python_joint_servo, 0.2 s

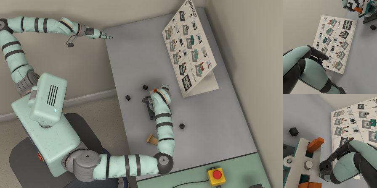R joints 73 51 -61 98 85 -69 44, 557 -95 94, -1 -1 -100, 78 62 -1, 10, tips 12 24 104, 13 56 105, 5 38 53. L joints 35 104 -23 126 92 -36 8, 477 301 223, 45 8 -89, -64 73 -26, 61, tips 13 11 103, 13 -89 104, 5 -37 63. Torso joints 246. Base. Camera 74 -784 1838, 21 40 -89, 81 -59 -7
right.servo_j([1.277, 0.896, -1.062, 1.708, 1.491, -1.203, 0.767])
right.gripper.move(0.010)
right.move_thumb(0.012, 0.024, 0.104)
right.move_index(0.013, 0.056, 0.105)
right.move_middle(0.005, 0.038, 0.053)
left.servo_j([0.610, 1.816, -0.400, 2.208, 1.599, -0.631, 0.146])
left.gripper.move(0.061)
left.move_thumb(0.013, 0.011, 0.103)
left.move_index(0.013, -0.089, 0.104)
left.move_middle(0.005, -0.037, 0.063)
torso.move(0.246)
base.move(0.000, 0.000, 0.000)

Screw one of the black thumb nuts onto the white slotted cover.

right.servo_j([1.337, 0.852, -1.143, 1.784, 1.303, -1.472, 1.504])
right.gripper.move(0.000)
right.move_thumb(0.014, 0.036, 0.101)
right.move_index(0.015, 0.044, 0.102)
right.move_middle(0.005, 0.038, 0.052)
left.servo_j([0.612, 1.812, -0.401, 2.206, 1.599, -0.635, 0.146])
left.move_thumb(0.013, 0.010, 0.103)
